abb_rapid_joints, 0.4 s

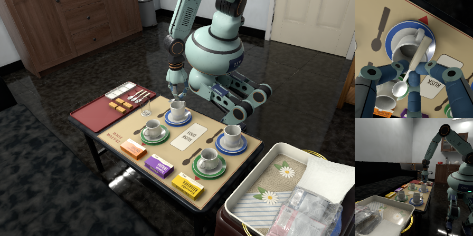R joints 85 41 116 33 25 -113, 8 -447 559, -1 -1 -100, 100 -6 -1, 5, tips 0 -16 147, 9 6 145, -4 3 146. Torso joints 23. Base. Camera 741 -1175 1240, -57 55 -62, 74 67 -8
MoveAbsJ [85.3,41.3,115.5,33.3,25.3,-112.5], vmax, fine, tool0;
g_MoveTo 5.3;
Set_thumb [0.0,-16.1,147.1];
Set_index [8.8,5.7,145.1];
Set_middle [-4.2,3.5,145.6];
Set_torso [23.3];
Set_base [0.0,0.0,0.0];

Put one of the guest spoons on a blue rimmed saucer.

MoveAbsJ [71.5,42.9,110.4,32.9,25.4,-96.8], vmax, fine, tool0;
g_MoveTo 0.0;
Set_thumb [0.0,-4.9,141.9];
Set_index [5.8,0.7,143.1];
Set_middle [-1.2,-5.5,141.6];
Set_base [0.1,0.0,0.0];
